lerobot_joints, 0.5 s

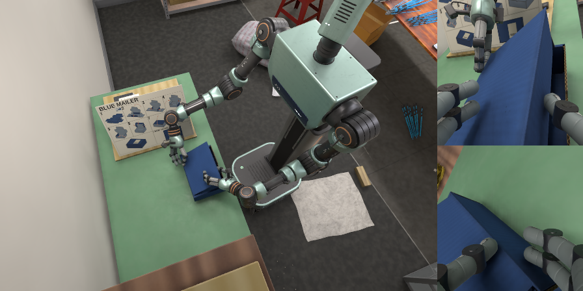R joints 22 6 60 55 -75 54, 572 -125 844, 20 72 -66, 45 -67 -59, 26, tips 0 -22 145, 12 21 146, -12 22 147. L joints -3 -5 92 57 -74 -18, 463 9 898, 28 -85 -45, -92 -10 -38, 64, tips 0 42 146, 12 -39 146, -12 -39 146. Torso joints 810. Base. Camera 642 365 2038, -22 -37 -90, -88 47 2
{"right_j1.pos": 21.9, "right_j2.pos": 6.3, "right_j3.pos": 59.8, "right_j4.pos": 55.0, "right_j5.pos": -75.3, "right_j6.pos": 54.3, "right_grip.pos": 21, "right_thumb_x.pos": 0.0, "right_thumb_y.pos": -21.6, "right_thumb_z.pos": 145.3, "right_index_x.pos": 11.5, "right_index_y.pos": 21.3, "right_index_z.pos": 146.3, "right_middle_x.pos": -11.5, "right_middle_y.pos": 21.6, "right_middle_z.pos": 146.9, "left_j1.pos": -3.3, "left_j2.pos": -5.0, "left_j3.pos": 92.5, "left_j4.pos": 57.4, "left_j5.pos": -73.6, "left_j6.pos": -17.9, "left_grip.pos": 51, "left_thumb_x.pos": 0.0, "left_thumb_y.pos": 42.3, "left_thumb_z.pos": 145.6, "left_index_x.pos": 11.5, "left_index_y.pos": -39.2, "left_index_z.pos": 146.4, "left_middle_x.pos": -11.5, "left_middle_y.pos": -38.7, "left_middle_z.pos": 146.3, "t1.pos": 809.7, "forward.pos": 0.0, "left.pos": 0.0, "turn_left.pos": 0.0}

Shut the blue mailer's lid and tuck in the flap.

{"right_j1.pos": 21.9, "right_j2.pos": 6.2, "right_j3.pos": 59.7, "right_j4.pos": 54.8, "right_j5.pos": -75.3, "right_j6.pos": 54.1, "right_grip.pos": 22, "right_thumb_x.pos": 0.0, "right_thumb_y.pos": -23.5, "right_thumb_z.pos": 145.4, "right_index_x.pos": 11.5, "right_index_y.pos": 21.4, "right_index_z.pos": 146.3, "right_middle_x.pos": -11.5, "right_middle_y.pos": 21.4, "right_middle_z.pos": 146.8, "left_j1.pos": -3.0, "left_j2.pos": -4.9, "left_j3.pos": 90.7, "left_j4.pos": 57.7, "left_j5.pos": -73.0, "left_j6.pos": -20.9, "left_grip.pos": 51, "left_thumb_x.pos": 0.0, "left_thumb_y.pos": 39.9, "left_thumb_z.pos": 145.2, "left_index_x.pos": 11.5, "left_index_y.pos": -41.2, "left_index_z.pos": 146.4, "left_middle_x.pos": -11.5, "left_middle_y.pos": -41.7, "left_middle_z.pos": 146.3, "t1.pos": 809.5, "forward.pos": 0.0, "left.pos": 0.0, "turn_left.pos": 0.0}
